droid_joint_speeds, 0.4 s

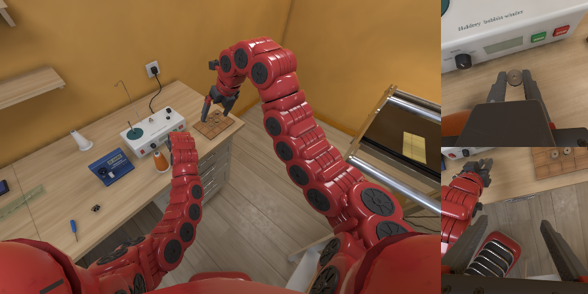R joints 42 30 -37 12 7 -39 -171, 651 12 307, 19 27 -94, 47 -87 -15, 80. L joints 18 10 -22 19 -57 -24 25, 736 230 58, 57 36 -74, 54 -84 0, 23. Torso joints 792. Camera 160 -1 752, 62 -1 -79, -2 -100 0

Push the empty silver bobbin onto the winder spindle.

[0.00, 0.00, 0.00, 0.00, 0.00, 0.00, 0.00, 0.00, 0.46, 0.20, -0.07, -0.14, 0.59, -0.03, -0.52, 0.99, 0.000]
